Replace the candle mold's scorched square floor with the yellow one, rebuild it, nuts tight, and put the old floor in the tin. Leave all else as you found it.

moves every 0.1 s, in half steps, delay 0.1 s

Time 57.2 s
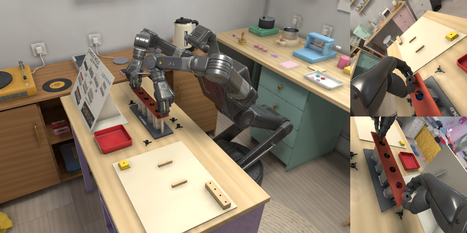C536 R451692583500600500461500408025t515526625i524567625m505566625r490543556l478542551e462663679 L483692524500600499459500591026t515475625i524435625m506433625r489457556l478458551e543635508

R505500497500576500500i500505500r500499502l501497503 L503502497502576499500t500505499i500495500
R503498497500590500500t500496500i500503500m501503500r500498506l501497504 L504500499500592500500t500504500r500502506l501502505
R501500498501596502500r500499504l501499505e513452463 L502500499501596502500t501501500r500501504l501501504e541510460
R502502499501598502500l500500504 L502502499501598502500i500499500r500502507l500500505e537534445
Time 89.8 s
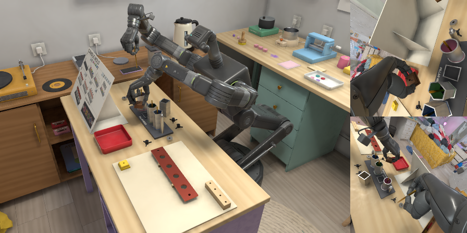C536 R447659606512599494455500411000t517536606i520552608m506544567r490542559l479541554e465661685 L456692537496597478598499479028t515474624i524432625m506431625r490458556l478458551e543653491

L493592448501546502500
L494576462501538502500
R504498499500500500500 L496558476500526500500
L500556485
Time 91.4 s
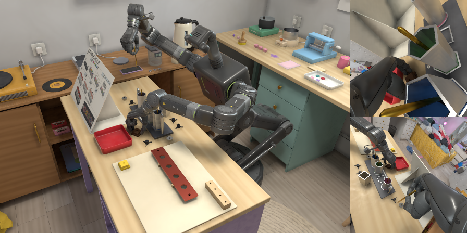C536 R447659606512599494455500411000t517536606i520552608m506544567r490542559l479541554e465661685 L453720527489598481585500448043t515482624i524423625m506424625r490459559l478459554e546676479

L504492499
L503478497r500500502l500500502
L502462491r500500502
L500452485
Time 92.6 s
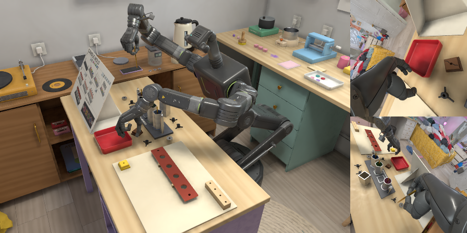C536 R447659606512599494455500411000t517536606i520552608m506544567r490542559l479541554e465661685 L449705496500598478600500499045t515483624i524423625m506424625r490460566l478461559e549668480

L486524392498444501500e464496522
L487526402498448501500
L492522423498460501500
L496522447498474501500
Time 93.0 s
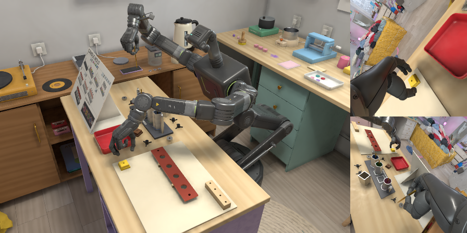C536 R447659606512599494455500411000t517536606i520552608m506544567r490542559l479541554e465661685 L445709473510598480592499540045t515483624i524423625m506424625r490460566l479461559e544669483

Rt502503499 L497512472499486502500
L499504490
hold
hold
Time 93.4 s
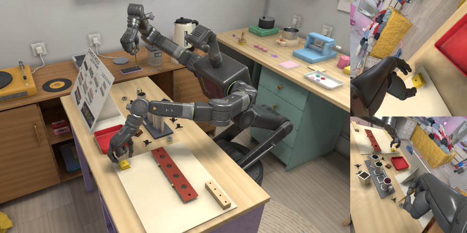C536 R447659606512599494455500411000t519536606i520552608m506544567r490542559l479541554e465661685 L445711469510598480589500546045t515483624i524423625m506424625r490460566l479461559e542670483

hold
L501516498
L501530498
L501538498
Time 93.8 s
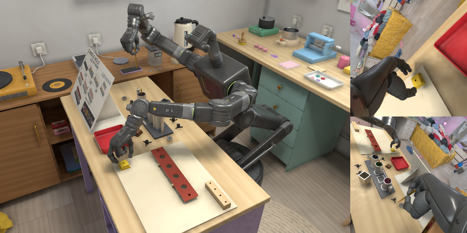C536 R447659606512599494455500411000t519536606i520552608m506544567r490542559l479541554e465661685 L445713469510597480589500546045t515483624i524423625m506424625r490460566l479461559e542671483

L501532498t500497500i500503500m500502500
L502524499t500492500i500508500m500508500
L502512499t500488500i500512500m500512500
Lt500498500i500501500m500501500
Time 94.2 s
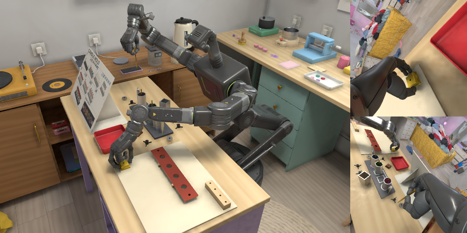C536 R447659606512599494455500411000t519536606i520552608m506544567r490542559l479541554e465661685 L444718469510597480589500546032t515477624i524430625m506430625r490460566l479461559e542673482

L504502499t501492498i499503499m500502498r500499498l500500499
Lt502484496i499505498m500505497r500500497l501500497
Lt502480495i499510498m500509497
Lr500500497l501499497
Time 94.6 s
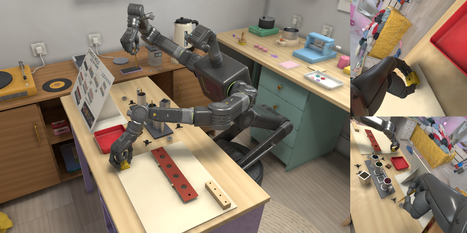C536 R447659606512599494455500411000t519536606i520552608m506544567r490542559l479541554e465661685 L445718469510597480589500546029t515474624i524430625m506430624r490460564l479461557e542673482

Lt501482495i499511498m499510497r500500497l501500497
hold
L502494499r500500497l500500498
L502482499t502481494m500510497l500500498
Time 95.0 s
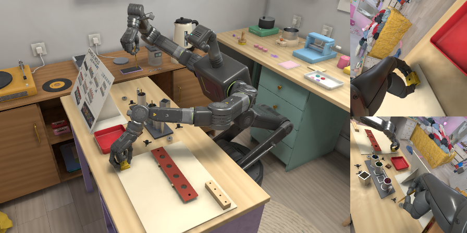C536 R447659606512599494455500411000t519536606i520552608m506544567r490542559l479541554e465661685 L444718469510598480589500546028t515474624i524431625m506431625r490460561l479461554e542673482

L503466505e484474517
L506454513r500499498l500499498
Rt499503499 L508450529
L512454546
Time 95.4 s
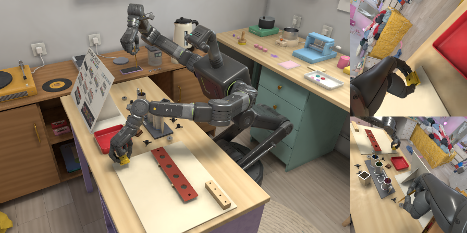C536 R447659606512599494455500411000t519536606i520552608m506544567r490542559l479541554e465661685 L445709472510598480589501546028t515474624i524431625m506431625r490459558l479460552e543668483

L516458568t501481495r500499498l500499499
L521458586
L522456598e481456532
L522456600r500498499l500499500e479452537
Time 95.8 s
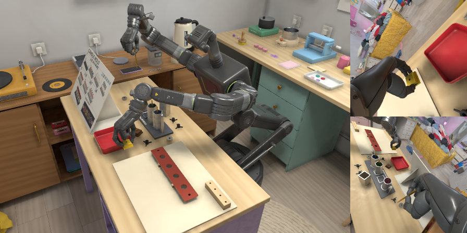C536 R447659606512599494455500411000t518536606i520552608m506544567r490542559l479541554e465661685 L448701486510597480589501546028t515474624i524431625m506431625r490459556l478459551e543664484

L523458602e474452542
L522454600502498499500
L522458600
L522458600
